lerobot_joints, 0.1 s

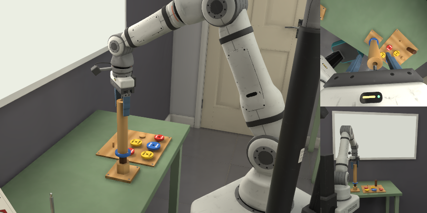R joints -20 21 99 -1 59 -58, 552 173 263, 1 -1 -100, 98 -21 1, 71. Torso joints 479. Base. Camera -427 766 762, 73 -56 -40, -60 -80 3
{"j1.pos": -19.6, "j2.pos": 21.3, "j3.pos": 99.1, "j4.pos": -0.7, "j5.pos": 59.0, "j6.pos": -57.7, "grip.pos": 64, "t1.pos": 479.4, "forward.pos": 0.0, "left.pos": 0.0, "turn_left.pos": 0.0}

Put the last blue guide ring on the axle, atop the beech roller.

{"j1.pos": -19.3, "j2.pos": 21.0, "j3.pos": 99.5, "j4.pos": -0.7, "j5.pos": 58.9, "j6.pos": -58.1, "grip.pos": 64, "t1.pos": 479.4, "forward.pos": -0.2, "left.pos": 0.0, "turn_left.pos": 0.0}
